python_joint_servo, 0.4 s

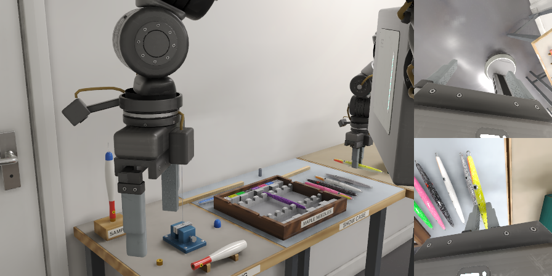R joints 75 112 -121 91 -44 5 -75, 88 -727 69, 1 0 -100, -58 -82 0, 15. L joints -31 136 22 120 -54 24 149, 436 410 338, 0 0 -100, 0 -100 0, 110. Torso joints 799. Camera 265 880 571, 21 -94 -26, -98 -22 0
right.servo_j([1.309, 1.955, -2.119, 1.586, -0.773, 0.088, -1.315])
right.gripper.move(0.015)
left.servo_j([-0.545, 2.380, 0.381, 2.089, -0.946, 0.420, 2.605])
left.gripper.move(0.110)
torso.move(0.799)

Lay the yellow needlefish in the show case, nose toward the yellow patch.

right.servo_j([1.332, 1.916, -1.977, 1.902, -0.940, -0.112, -1.025])
right.gripper.move(0.000)
left.servo_j([-0.547, 2.379, 0.380, 2.088, -0.946, 0.419, 2.604])
